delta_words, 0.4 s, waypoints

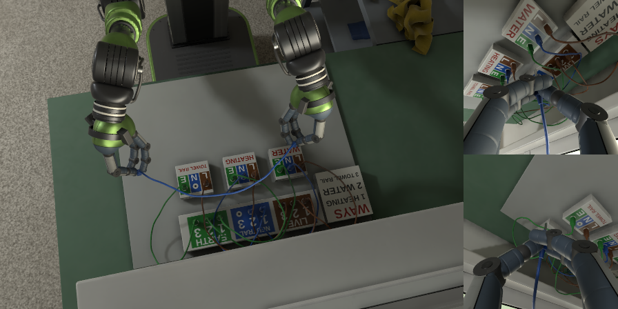R -179 806 202, 21 88 -43, 56 25 79, 0, tips 0 -5 142, 12 -4 141, -12 12 147. L 181 805 273, -10 88 -46, 75 -24 -62, 0, tips 0 5 143, 12 4 141, -12 -12 147. Base. Camera 992, 4 96 28, 100 -4 0

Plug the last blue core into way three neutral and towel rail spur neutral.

R right 17 down 5 near 30 tipnear 5 cw 6 tipright 10t500523487i500488491m500467480 L left 64 up 12 near 87 tipnear 9 ccw 21 tipleft 7t500474483i500514490m500535478 B500500500
